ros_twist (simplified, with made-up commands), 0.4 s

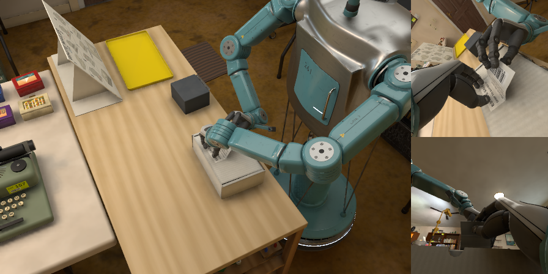R 435 -19 881, 77 64 -4, 28 -28 92, 2, tips 16 40 124, 23 56 125, 4 60 124. L 502 -22 848, 0 0 -100, 1 100 0, 30, tips 15 -24 124, 21 -70 125, 5 -69 125. Base. Camera 877 734 1899, -28 -59 -76, -90 43 -1

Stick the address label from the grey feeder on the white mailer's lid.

right_twist: {linear: {x: 0.000, y: 0.000, z: 0.000}, angular: {x: 0.00, y: 0.00, z: 0.00}}
right_gripper: {position: 0.023}
right_thumb: {thumb_x: -0.004, thumb_y: -0.039, thumb_z: -0.001}
right_index: {index_x: -0.003, index_y: 0.015, index_z: 0.000}
right_middle: {middle_x: 0.000, middle_y: 0.006, middle_z: 0.003}
left_twist: {linear: {x: 0.000, y: 0.000, z: 0.000}, angular: {x: 0.00, y: 0.00, z: 0.00}}
left_gripper: {position: 0.031}
left_thumb: {thumb_x: 0.000, thumb_y: 0.000, thumb_z: 0.000}
left_index: {index_x: 0.000, index_y: 0.000, index_z: 0.000}
left_middle: {middle_x: -0.002, middle_y: 0.001, middle_z: -0.001}
cmd_vel: {linear: {x: 0.000, y: 0.000}, angular: {z: 0.000}}
